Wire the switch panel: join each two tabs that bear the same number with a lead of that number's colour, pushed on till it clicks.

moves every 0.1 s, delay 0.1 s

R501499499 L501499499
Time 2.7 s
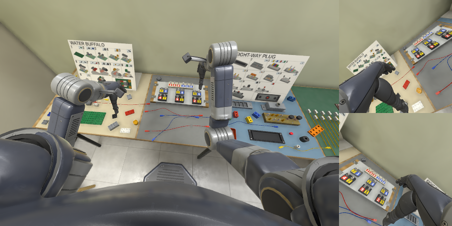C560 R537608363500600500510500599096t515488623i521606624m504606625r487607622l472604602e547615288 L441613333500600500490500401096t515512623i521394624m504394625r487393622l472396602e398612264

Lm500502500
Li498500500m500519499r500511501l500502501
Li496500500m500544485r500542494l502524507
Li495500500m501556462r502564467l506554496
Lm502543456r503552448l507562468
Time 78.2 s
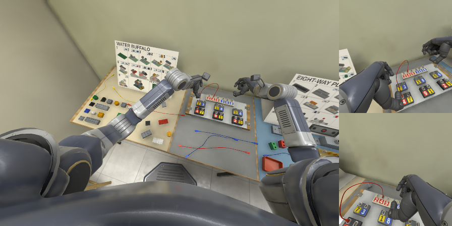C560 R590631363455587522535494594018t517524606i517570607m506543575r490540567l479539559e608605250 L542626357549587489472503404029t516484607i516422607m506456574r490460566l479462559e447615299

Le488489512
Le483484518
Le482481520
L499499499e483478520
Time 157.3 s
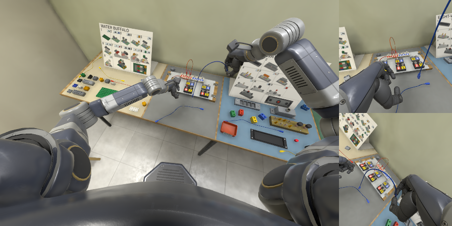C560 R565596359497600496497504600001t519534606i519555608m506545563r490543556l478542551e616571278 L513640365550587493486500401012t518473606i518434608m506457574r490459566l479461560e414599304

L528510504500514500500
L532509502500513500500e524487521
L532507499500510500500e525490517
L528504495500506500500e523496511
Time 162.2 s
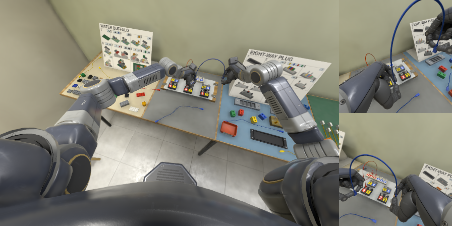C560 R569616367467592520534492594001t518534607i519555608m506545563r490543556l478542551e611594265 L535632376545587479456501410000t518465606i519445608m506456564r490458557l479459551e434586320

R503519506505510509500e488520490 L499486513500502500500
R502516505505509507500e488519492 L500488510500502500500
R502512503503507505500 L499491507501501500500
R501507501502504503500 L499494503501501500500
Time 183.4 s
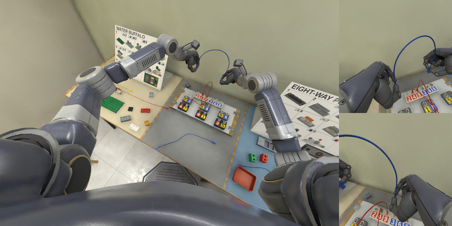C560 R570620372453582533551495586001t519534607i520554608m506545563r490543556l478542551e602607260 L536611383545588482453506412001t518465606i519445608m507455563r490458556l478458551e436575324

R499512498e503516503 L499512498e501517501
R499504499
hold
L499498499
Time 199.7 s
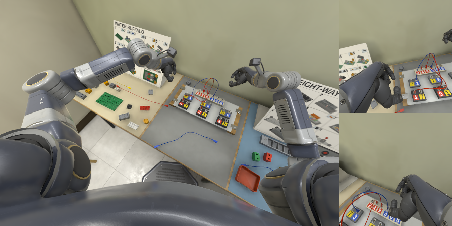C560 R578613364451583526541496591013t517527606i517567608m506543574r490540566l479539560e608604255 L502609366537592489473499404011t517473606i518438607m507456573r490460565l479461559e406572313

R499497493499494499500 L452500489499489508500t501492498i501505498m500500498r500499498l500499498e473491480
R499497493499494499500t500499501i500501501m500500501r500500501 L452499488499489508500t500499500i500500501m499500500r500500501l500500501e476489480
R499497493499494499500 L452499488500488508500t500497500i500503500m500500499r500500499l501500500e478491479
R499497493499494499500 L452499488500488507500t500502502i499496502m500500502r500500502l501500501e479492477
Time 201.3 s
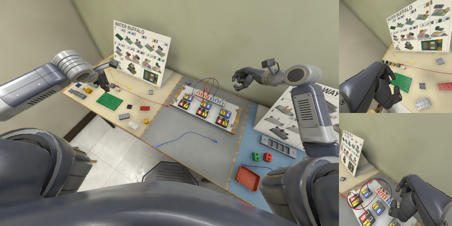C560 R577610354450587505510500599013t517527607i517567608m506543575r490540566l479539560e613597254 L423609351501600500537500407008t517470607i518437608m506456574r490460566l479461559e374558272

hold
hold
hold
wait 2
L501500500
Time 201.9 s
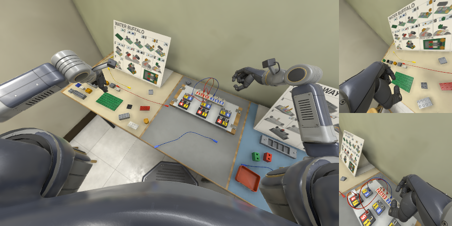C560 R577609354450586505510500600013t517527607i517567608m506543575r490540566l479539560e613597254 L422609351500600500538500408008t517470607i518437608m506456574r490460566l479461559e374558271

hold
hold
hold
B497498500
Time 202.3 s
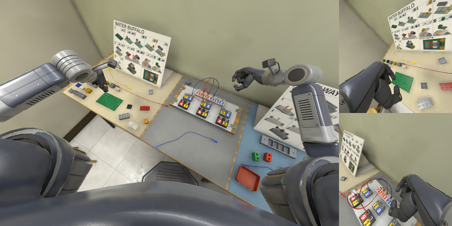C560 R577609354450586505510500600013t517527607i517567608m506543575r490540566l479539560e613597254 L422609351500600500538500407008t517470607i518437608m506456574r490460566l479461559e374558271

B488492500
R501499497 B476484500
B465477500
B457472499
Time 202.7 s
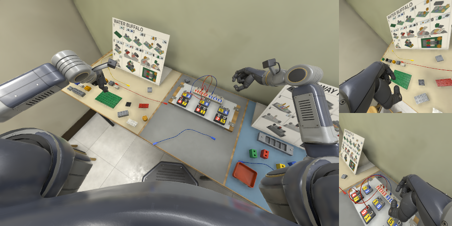C560 R577609352450587504510500600013t517527607i517567608m506543575r490540566l479539560e614597251 L422610350501600500538500407008t517470607i518437608m506456574r490460566l479461559e375558269

L503497496500500501500 B452469499
L501500499 B452468499
B455470500
B462474500
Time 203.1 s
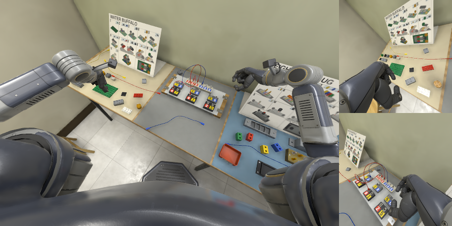C560 R577609354450586505510500600013t517527607i517567608m506543575r490540566l479539560e612597257 L422609351500600500538500407008t517470607i518437608m506456574r490460566l479461559e372558275

B471481500
B482489500
B493494500
B496490500
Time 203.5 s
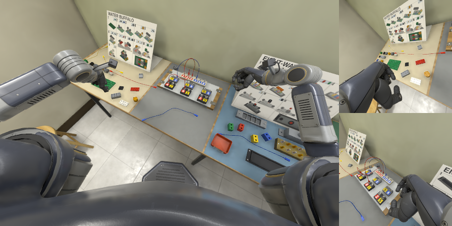C560 R577609354450586505510500600013t517527607i517567608m506543575r490540566l479539560e612597256 L422609351500600500538500407008t517470607i518437608m506456574r490460566l479461559e373558274

B491478499
B484464499
B479454499
B477449499
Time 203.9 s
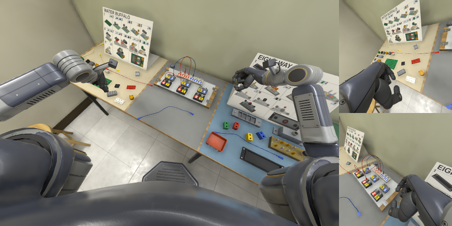C560 R578609353450587505510500600013t517527607i517567608m506543575r490540566l479539560e615597252 L423610350500600500538500407008t517470607i518437608m506456574r490460566l479461559e376558270

B477450499
B480456500
B485467500
B491480500
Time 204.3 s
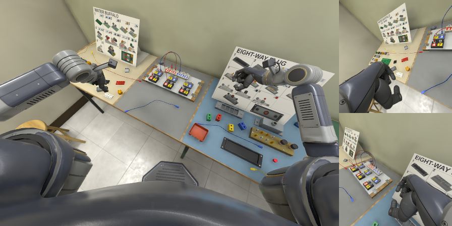C560 R577610354449586505510500600013t517527607i517567608m506543575r490540566l479539560e610597256 L422609351499600500538500408008t517470607i518437608m506456574r490460566l479461559e371558273

hold
hold
hold
hold
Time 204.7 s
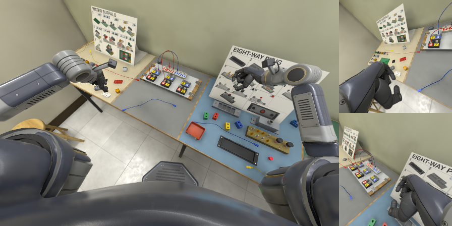C560 R577609354450586505510500600013t517527607i517567608m506543575r490540566l479539560e614597254 L422610351500600500538500408008t517470607i518437608m506456574r490460566l479461559e374558271

hold
hold
hold
hold
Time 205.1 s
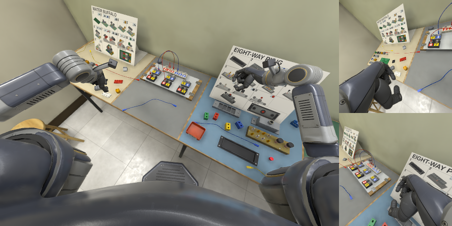C560 R577609353450586505510500600013t517527607i517567608m506543575r490540566l479539560e613597254 L422609351500600500538500407008t517470607i518437608m506456574r490460566l479461559e374558272

hold
L500506499
L501513499
L501522500
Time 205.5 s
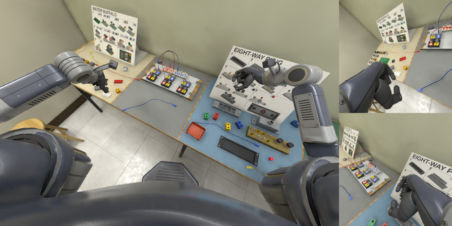C560 R577609353450586505510500600013t517527607i517567608m506543575r490540566l479539560e613597254 L422612351500600500538500408008t517470607i518437608m506456574r490460566l479461559e374560271

L500532500
L500541500e503520502
L500547500e504523501
L500549501e506528501
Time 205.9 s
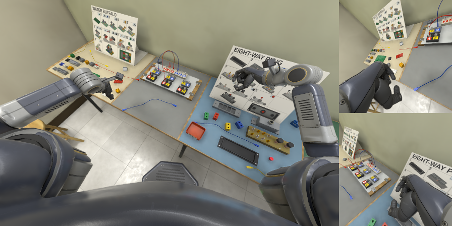C560 R577609353450586505510500600013t517527607i517567608m506543575r490540566l479539560e613597254 L422630351500600500538500407008t517470607i518437608m506456574r490460566l479461559e376569272

L501548500e507528501
L501543499e507525500
L500536499e506521499
L500526499e505515500
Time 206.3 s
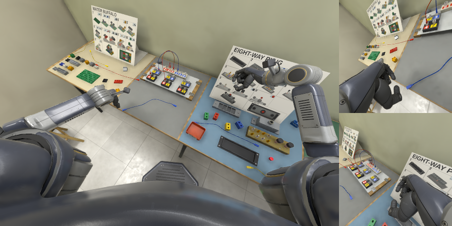C560 R577609353450586505510500600013t517527607i517567608m506543575r490540566l479539560e613597254 L423647351500600500538500407008t517470607i518437608m506456574r490460566l479461559e378578272

L500516499e503509500
L500507499
hold
hold
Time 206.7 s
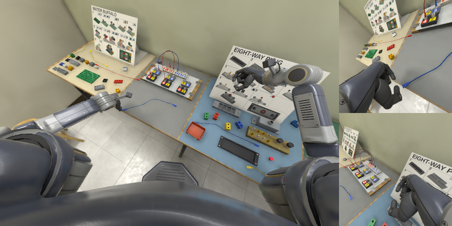C560 R577609353450586505510500600013t517527607i517567608m506543575r490540566l479539560e613597254 L423654351500600500538500407008t517470607i518437608m506456574r490460566l479461559e379583271

hold
hold
hold
L499499500
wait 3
L502503500
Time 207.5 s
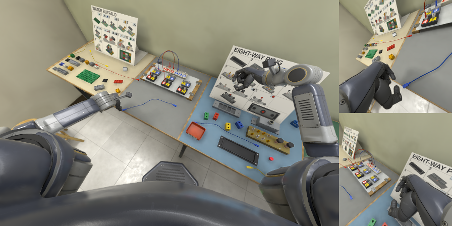C560 R577609353450586505510500600013t517527607i517567608m506543575r490540566l479539560e613597254 L422653352500600500538500407008t517470607i518437608m506456574r490460566l479461559e379582271

L504507501
L506512502
L508517503
L508520504
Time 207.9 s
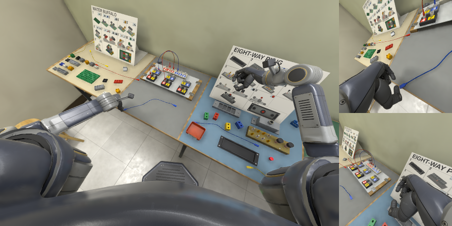C560 R577609353450586505510500600013t517527607i517567608m506543575r490540566l479539560e613597254 L424658353500600500538500407008t517470607i518437608m506456574r490460566l479461559e381585273

L508520503e509512508
L505517502e507509506
L502513501e505507503
L501508499e503505501
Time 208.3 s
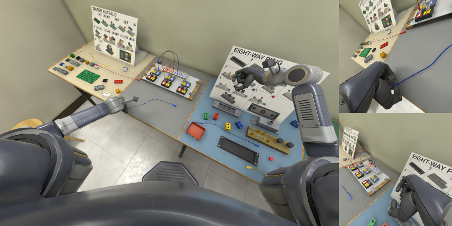C560 R577610353450586505510500600013t517527607i517567608m506543575r490540566l479539560e613597254 L427666354500600500538500407008t517470607i518437608m506456574r490460566l479461559e384590275

L500504499e502503501
Le501501501
hold
Lt500496500i500504500
Lt500495500
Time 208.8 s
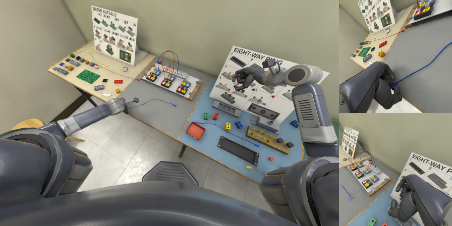C560 R577609353450586505510500600013t517527607i517567608m506543575r490540566l479539560e613597254 L427668354500600500538500407007t517469607i518437607m506456574r490460566l479461559e385592275

Li500505501
L500501499t500497500i500505501
Li501505500
Lt500498500i501505500
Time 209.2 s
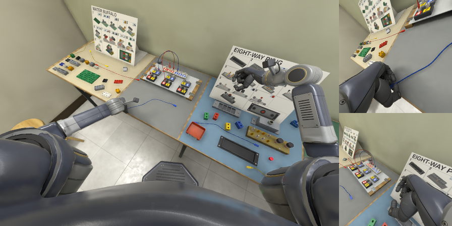C560 R577610353450586505510500600013t517527607i517567608m506543575r490540566l479539560e613597254 L427668355500600500538500407000t517465607i518442608m506456574r490460566l479461559e385592275

Lt500498500i501505500
Lt500497500i500504500
Lt500500499i500503500
Lt500500498i500501499m500500499r500500499
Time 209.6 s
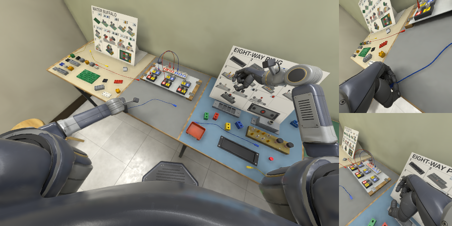C560 R577610353450586505510500600013t517527607i517567608m506543575r490540566l479539560e613597254 L427668355500600500538500407000t517463607i519447608m506456574r490460566l479461559e385592275

L500501498t501497497i501503497m500500497r500500497l500500498
Lt501496497i501504497
Lt501495498i501505498m500500497r500500497l501500497
Lm500500497r500500497
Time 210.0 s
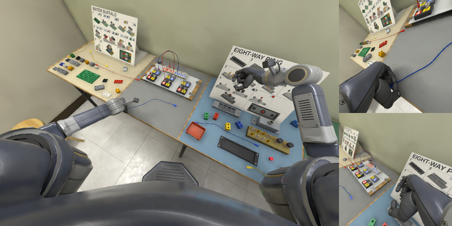C560 R577609353450586505510500600013t517527607i517567608m506543575r490540566l479539560e613597254 L427668354500600500538500407000t518463605i519447607m506456571r490460563l479461557e385592275

Lt500496499m500500497l501500498
Lm500500497r500500497l500500498
Lt500495498m500500497l500500498
hold
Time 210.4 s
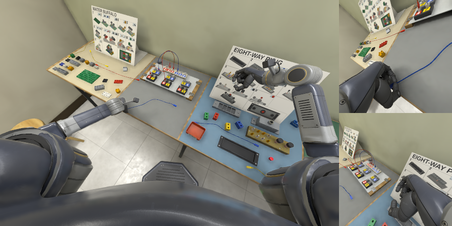C560 R577609353450586505510500600013t517527607i517567608m506543575r490540566l479539560e613597254 L427668354500600500538500408000t518463606i520448607m506456568r490460561l479460555e385592275

L500499499m500500497r500499497l500499498
L500498499
L500496500m500500497l500499498
L501494500
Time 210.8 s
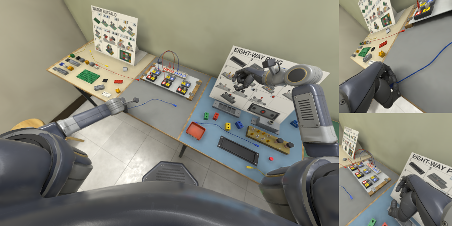C560 R577610353450586505510500600013t517527607i517567608m506543575r490540566l479539560e613597254 L427667354500600500538500408000t518463606i520447608m506456564r490459558l479459552e385591275

L503491499m500499498r500499499l500499499
R500500499 L506489499
L510486500500501499500
R500501499 L515484501500503499500i501505497r499499499e500494509
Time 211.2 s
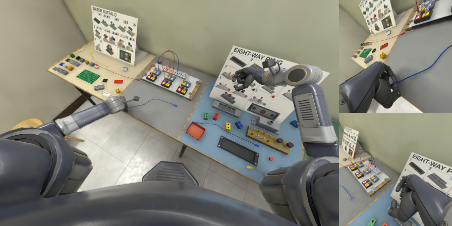C560 R577610353450586505510500600013t517527607i517567608m506543575r490540566l479539560e613597254 L429663354500600500538500407000t518463606i520447608m506455563r490459557l478458551e384591276

R500502499 L520481501501503499500e501493512
R500502499 L524478501501503499500
R500502499 L527475500500504498500
R500503500 L531474501500505498500
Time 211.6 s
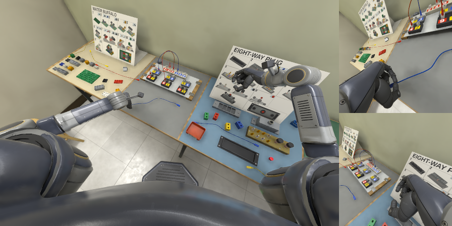C560 R577611353450586505510500600013t517527607i517567608m506543575r490540566l479539560e613598253 L440653355502600501532500405000t518463606i520447608m506455563r490458556l478458551e385588282

R500503500 L536472502500505498500e509494524
R500503500 L540471502500506498500e512492528
R500504499 L542471502500506498500t501496499r500499499e515493529
R500504499 L542470502501506498500e518493530
